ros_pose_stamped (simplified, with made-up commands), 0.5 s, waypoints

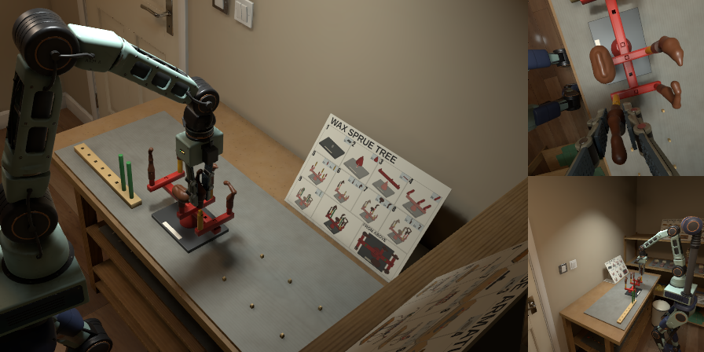R 423 1 226, 0 -1 -100, 99 16 0, 24. Base. Camera -68 -945 1164, 45 63 -63, 85 -53 8
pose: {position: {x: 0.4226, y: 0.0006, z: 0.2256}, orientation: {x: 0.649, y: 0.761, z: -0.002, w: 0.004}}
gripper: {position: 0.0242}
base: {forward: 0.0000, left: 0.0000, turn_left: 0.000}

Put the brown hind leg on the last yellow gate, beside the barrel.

pose: {position: {x: 0.4239, y: 0.0000, z: 0.2160}, orientation: {x: 0.649, y: 0.761, z: 0.000, w: 0.005}}
gripper: {position: 0.0000}
base: {forward: 0.0000, left: 0.0003, turn_left: 0.000}
